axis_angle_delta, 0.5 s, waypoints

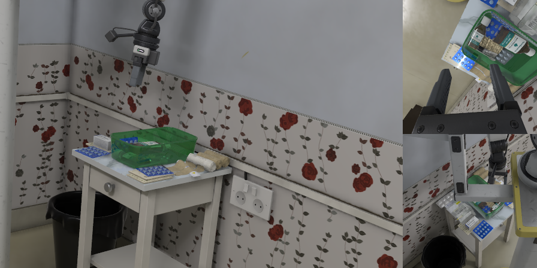R 317 94 713, -14 -8 -99, 13 99 -10, 51. Camera 489 -1632 1054, 1 97 -26, 99 2 11

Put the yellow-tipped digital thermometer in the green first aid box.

position: -3.6 9.8 -8.4; rotation: -0.35 0.06 -0.93 14.3; gripper: 4.3
